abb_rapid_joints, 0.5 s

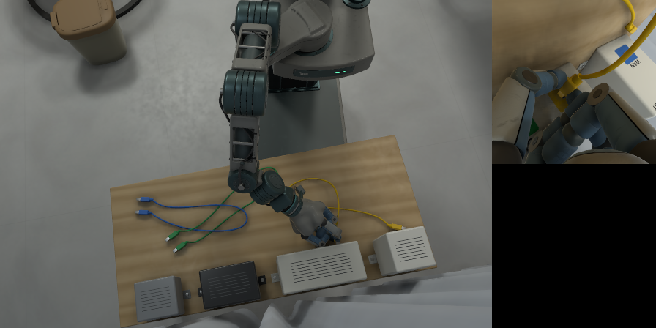R joints 61 -53 62 91 -51 -3 -55, 658 39 53, 44 72 -53, 29 45 85, 7, tips 0 -24 161, -23 0 94, 0 1 150, 17 0 123. Torso joints 563. Base. Camera 818 -160 1211, -32 -4 -95, 4 100 -5
MoveAbsJ [61.3,-52.6,62.1,90.6,-51.2,-2.8,-54.6], vmax, fine, tool0;
g_MoveTo 6.5;
Set_thumb [0.0,-24.5,161.3];
Set_index [-22.6,0.0,94.2];
Set_middle [0.0,1.0,149.9];
Set_ring [16.7,0.0,123.3];
Set_torso [563.0];
Set_base [0.0,0.0,0.0];

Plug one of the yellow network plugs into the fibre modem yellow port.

MoveAbsJ [60.8,-51.7,62.8,89.3,-51.9,-1.8,-54.3], vmax, fine, tool0;
g_MoveTo 13.0;
Set_thumb [0.0,-33.8,159.5];
Set_index [-23.6,0.0,96.2];
Set_middle [0.0,-1.7,149.3];
Set_ring [17.7,0.0,121.3];
